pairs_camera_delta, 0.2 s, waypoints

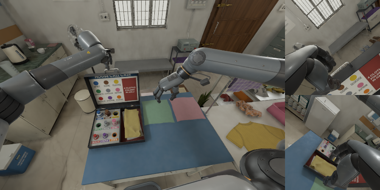R 114 18 521, 0 70 72, -99 8 -7, 48, tips 17 14 124, 26 79 125, 6 79 125, -13 40 67. L -213 -189 667, 0 61 79, 4 79 -61, 37, tips 17 -20 123, 26 -73 125, 6 -74 124, -13 -40 67. Base. Head -11 46. Camera 773, 0 -70 -72

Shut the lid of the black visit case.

R: position x=+1 y=+1 z=-1 rotation rx=+0.0 ry=+0.0 rz=+0.0 grip=+1 thumb thumb_x=+0 thumb_y=+0 thumb_z=+0 index index_x=+0 index_y=+0 index_z=+0 middle middle_x=+0 middle_y=+0 middle_z=+0 ring ring_x=+0 ring_y=+0 ring_z=+0 | L: position x=-6 y=-12 z=+23 rotation rx=+0.5 ry=-3.5 rz=-3.6 grip=+1 thumb thumb_x=+0 thumb_y=+0 thumb_z=+0 index index_x=+1 index_y=+0 index_z=+0 middle middle_x=+0 middle_y=+1 middle_z=+0 ring ring_x=+0 ring_y=+1 ring_z=-1
